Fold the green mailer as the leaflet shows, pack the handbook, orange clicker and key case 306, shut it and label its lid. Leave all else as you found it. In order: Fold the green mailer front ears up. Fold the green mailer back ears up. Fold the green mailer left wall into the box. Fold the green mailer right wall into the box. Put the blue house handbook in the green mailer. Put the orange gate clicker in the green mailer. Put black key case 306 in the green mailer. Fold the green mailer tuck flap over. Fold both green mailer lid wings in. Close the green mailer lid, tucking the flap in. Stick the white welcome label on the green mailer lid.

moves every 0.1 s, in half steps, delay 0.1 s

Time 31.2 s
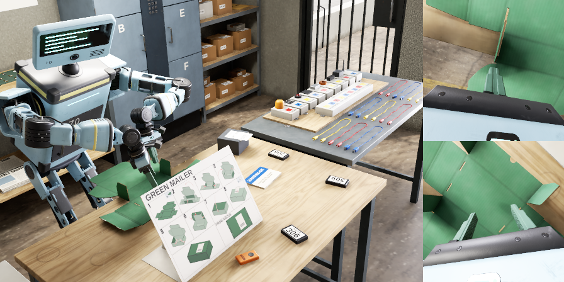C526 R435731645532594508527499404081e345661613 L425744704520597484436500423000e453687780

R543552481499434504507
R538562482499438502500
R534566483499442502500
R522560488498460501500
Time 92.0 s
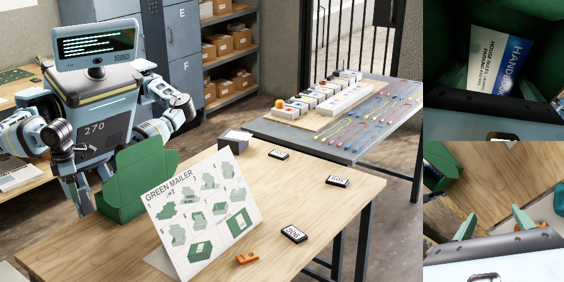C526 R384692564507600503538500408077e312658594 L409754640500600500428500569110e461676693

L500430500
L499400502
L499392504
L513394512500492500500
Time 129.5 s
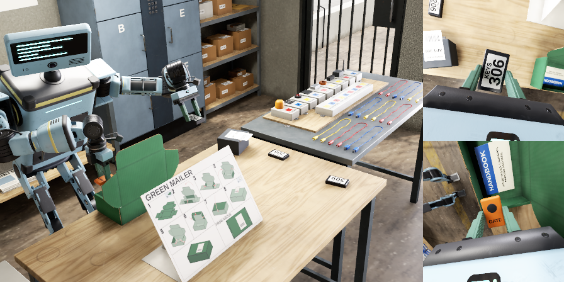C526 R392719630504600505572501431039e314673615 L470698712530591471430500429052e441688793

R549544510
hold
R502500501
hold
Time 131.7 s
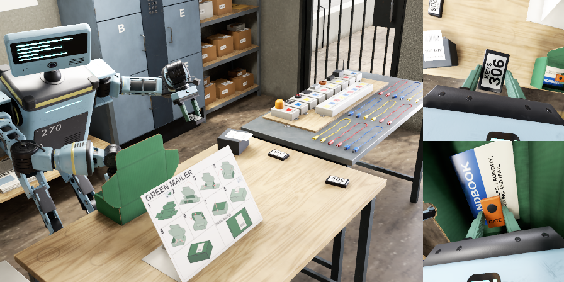C526 R403748634505600505573500431039e323688623 L470698712530591470430500429052e441688793

hold
hold
hold
hold
R500502500500500500510 L471516465
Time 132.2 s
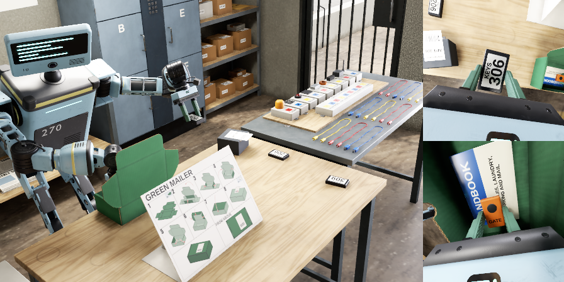C526 R403748633505600505573500431039e323688623 L471698712530591470430500429052e441688793

L444534428
L434542412
R500492500 L434540412500498500500
R499458502 L433540414e497516424
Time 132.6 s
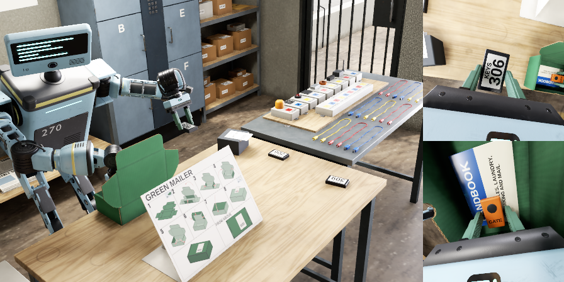C526 R403749633505600505573500431049e323688623 L461704700530591470430500429052e441692783

R500424500 L435538415e496502428
R497404497 L436538413e492504425
R488404490 L436540413
R466428467 L435540415500500500500
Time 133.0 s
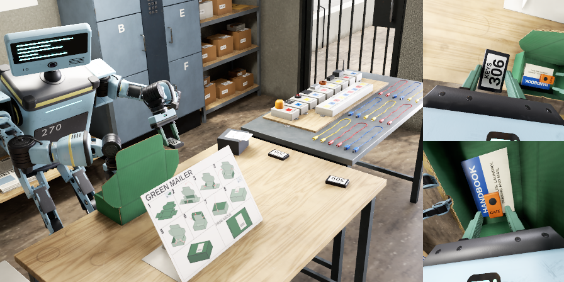C526 R403735633505600505573500431049e323681622 L447712681531591471430500428052e440694766

R443456444 L435538415
R429478430 L434538412
R425488427 L434540412500498500500
R425494428502500501500 L435540415
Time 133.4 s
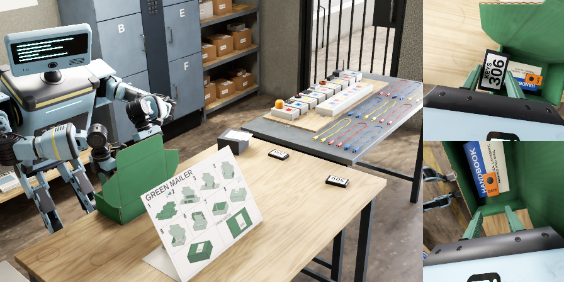C526 R392723622505600505573500431049e312676614 L432721662531591471431500428052e434698748

R425494428 L440536420
R425494428 L464520452
R430494432 L488506484
R457496461
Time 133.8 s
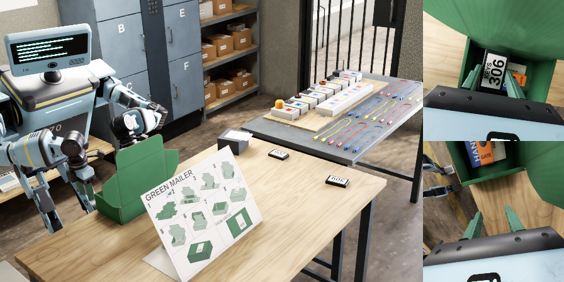C526 R375722606505600506573500431049e296676607 L420729646531591471431500427052e426700732

R487498488 L501500502
hold
hold
hold
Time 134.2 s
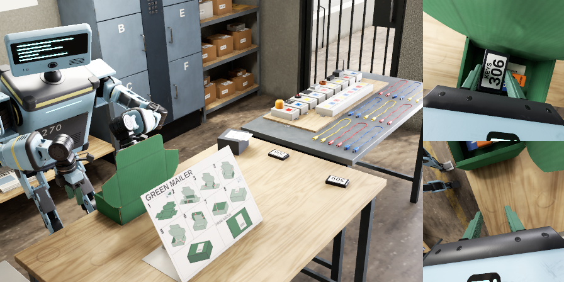C526 R370721601505600505573500431049e290676606 L420729646531591471431500427052e426700733

hold
hold
L500498500
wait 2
L498500499
hold
L500516500
L500546500
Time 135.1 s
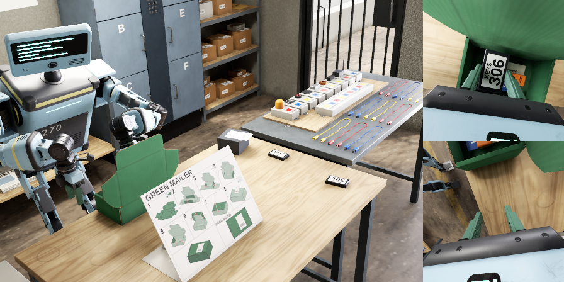C526 R370721601505600505573500431049e291675606 L420728646531591471431500428052e426700732

L501572502
L501584502
L500576500
L500554500
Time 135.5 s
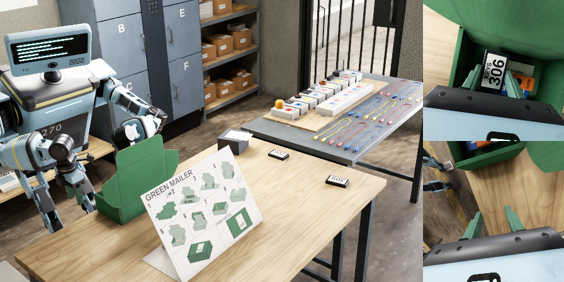C526 R370721601505600505573500431049e291675606 L420742646531591471431500428052e424707735

L500530500
hold
hold
hold
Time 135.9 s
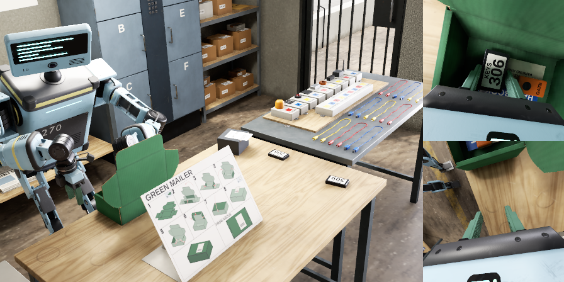C526 R370721601505600505573500431049e291675606 L420750646531591471431500428052e423710736

R513450504493500494500 L500502500
R526398505487500488497 L500504500500500500511
R531376507483500487500 L499506502
R531382507483502487500e514436510
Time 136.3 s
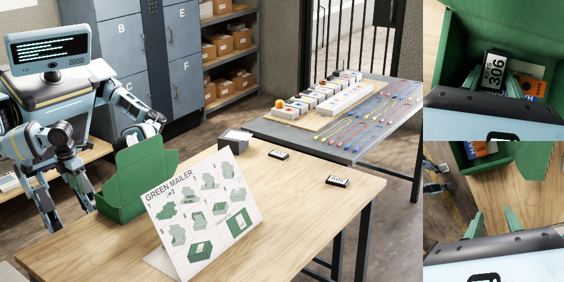C526 R373707602510599499572492432046e292671606 L420750646531590471431500428058e423710736

R533380507482502484500
R537382511482500484500 L500492500
R555396518482500484500 L500458500
R577416528479502486497 L500424500
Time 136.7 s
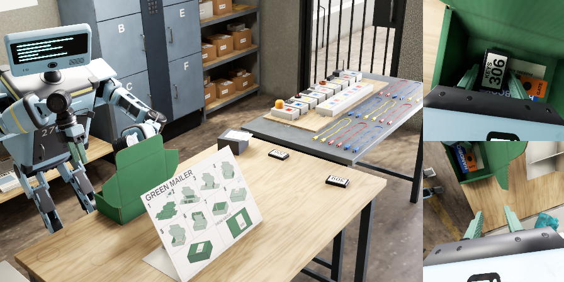C526 R381681604522597485570474433046e296657609 L420749647531591471431500428063e423710736

R597448538479502486500 L500408500
R608478546482500484500 L502412509500500500494
R613494547482500484500 L508434536495500494500
R608496546483500487500 L519462566489500488500
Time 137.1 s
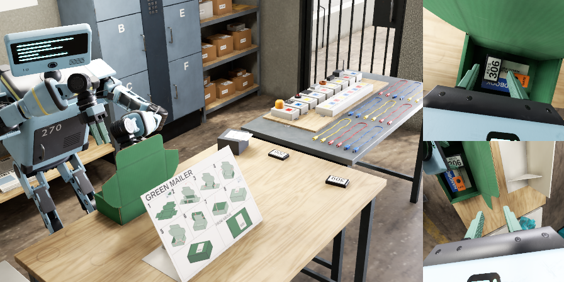C526 R402671613532591472566458438043e311650618 L421730648531590470431500428056e426702734

R568498530488500490500 L526492589485500485494
R524500511 L526512591487500486500
L513514556493500490494
L503506518
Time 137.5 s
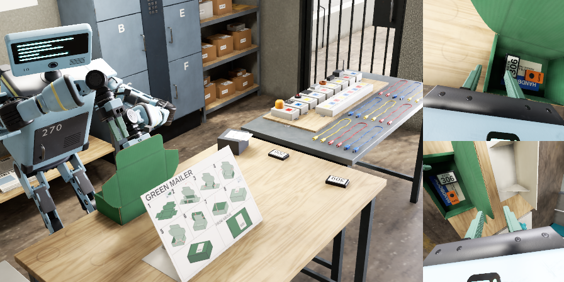C526 R415671619537587466563450441043e322649626 L426729666540583462431500428045e434704752

hold
hold
hold
hold
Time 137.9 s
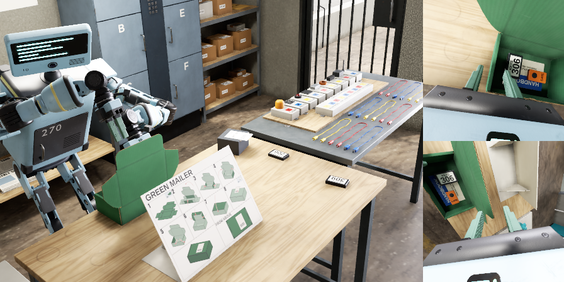C526 R414671618537587466563450441043e322649625 L426729667541583461431500428045e434705755

R499500498
hold
hold
hold
R506520493500500500497 L512520489500500500496
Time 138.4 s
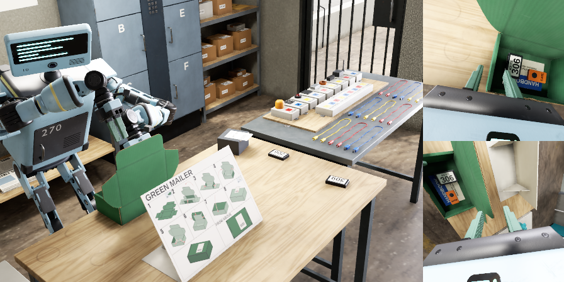C526 R414671618537587466563450441043e321649625 L426729667541583461431500428045e434705755

R515542485 L523542478500500500492
R518550482 L528552475
R517542486500500500496 L526546476500500500488
R513540489 L515528485
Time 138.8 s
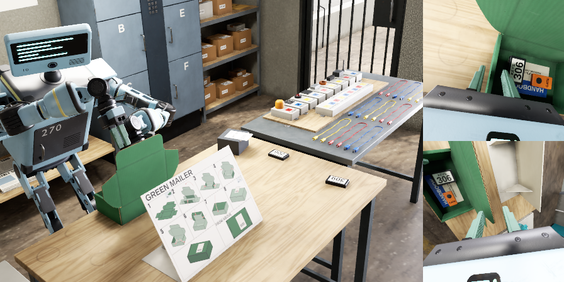C526 R417678616537587466563450441040e323652625 L430737663541583462431500428037e433708754

R512536489
R507522491
hold
L500500500
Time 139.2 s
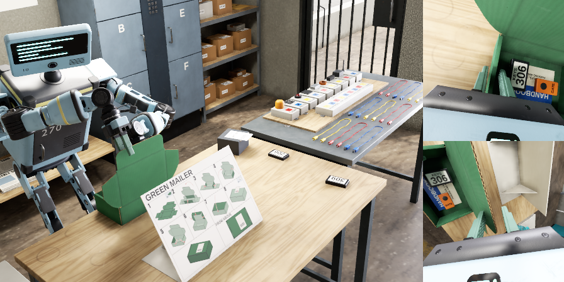C526 R419685613537587466563450441036e324656625 L431740661541583462431500428025e432709754

L500500500500500500488
hold
hold
hold
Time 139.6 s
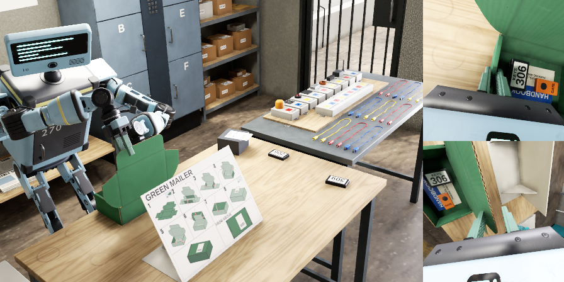C526 R419685613537587466563450441036e324656625 L431740661541583462431500428013e432709754

L500500500500500500488
hold
hold
hold
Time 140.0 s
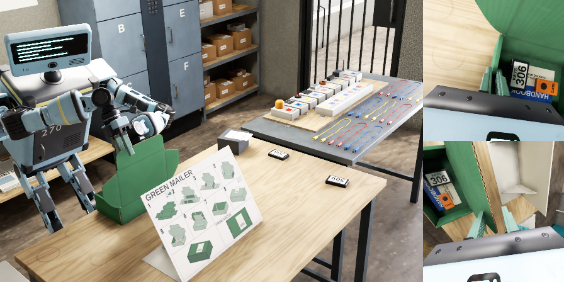C526 R419685613537587466563450441036e324656625 L431740661541583462431500428009e433709754

hold
hold
L500502500
L500508500
L500514500
L500516500
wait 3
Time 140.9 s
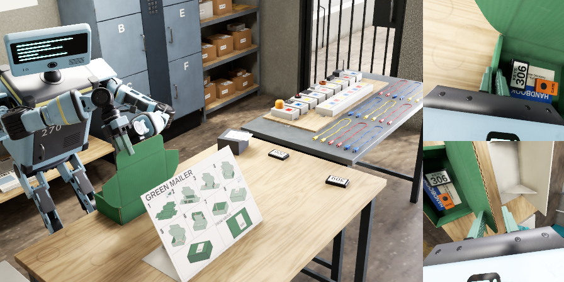C526 R419685614537587466563450441036e324656625 L431740661541583461431500428009e432709754

hold
R502500499
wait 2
R496504505500500500489
R488508511500500500478
R486510513
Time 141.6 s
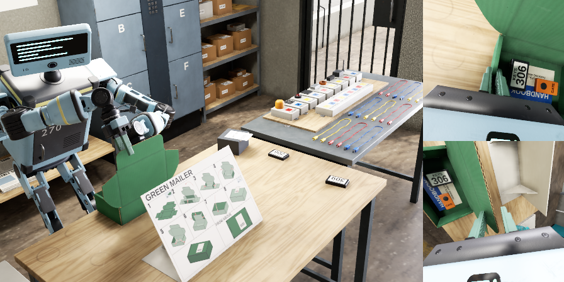C526 R418685614537587466563450441026e324656624 L431740661541583461431500428009e432709754

R484510512500500500481
R480518517
R480522517498502499500
R488514511
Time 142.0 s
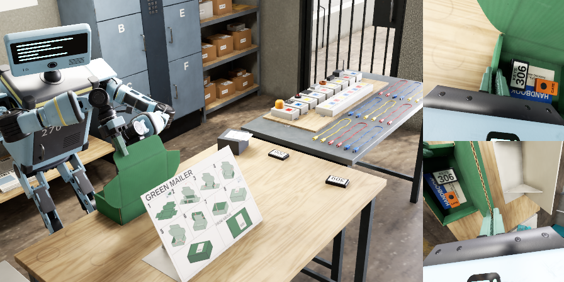C526 R414687618537586466563450441003e320657622 L431740661541583461431500428009e432709754

hold
hold
hold
R521520479490500491500
R538526461479500479500
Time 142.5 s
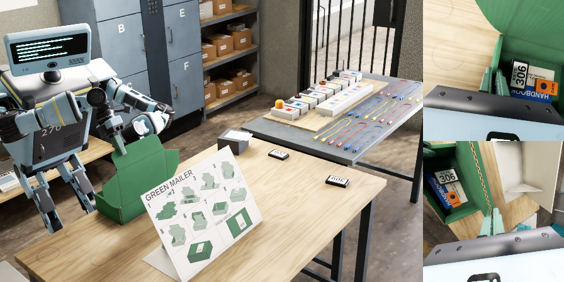C526 R413687620538586465562448441002e319657620 L431740661541583461431500428009e432709754

R546534455476500476500
R546540455478502477500
R544546454478502477500
R542552456477500479500
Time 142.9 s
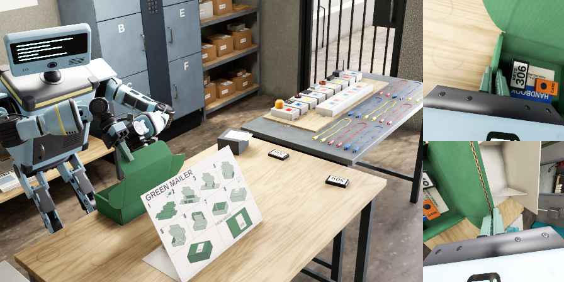C526 R421691612552570452551429452002e318662619 L431740661541583461431500428009e432709754

R539556457477502479500
R537560459476502476500
R533566464476502476500
R528568467477502479500
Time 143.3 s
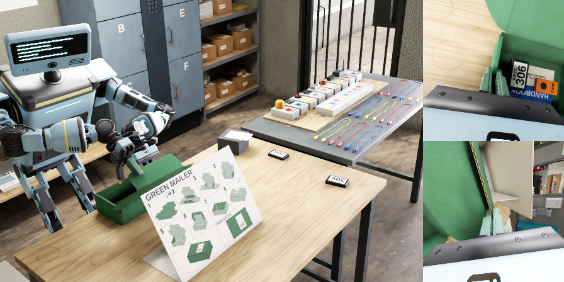C526 R430701604564550441536413465002e320672619 L431740661541583461431500428009e432709754

R523566469482502484500e516544515
R520562474487502488500e524508519
R512542481491502493500e522486517
R504518487
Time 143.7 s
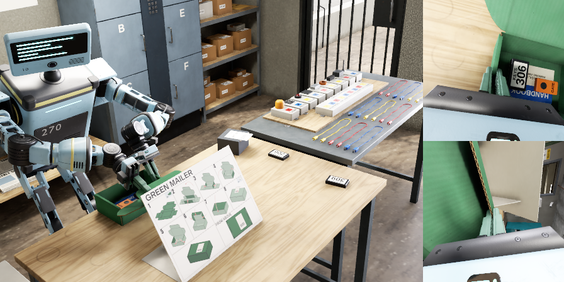C526 R436715599570533436523405477002e323679622 L431740661541583461431500428009e432709754

R493482496
R481454507
R472440517
R466442524
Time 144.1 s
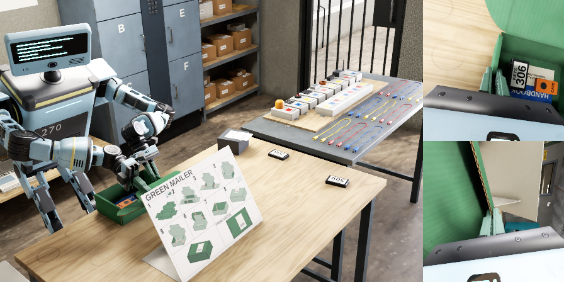C526 R435712600570532436523405478002e323675621 L431740661541583461431500428009e432709754

R463446529
R459450534e473458486
R456458537
R453464541
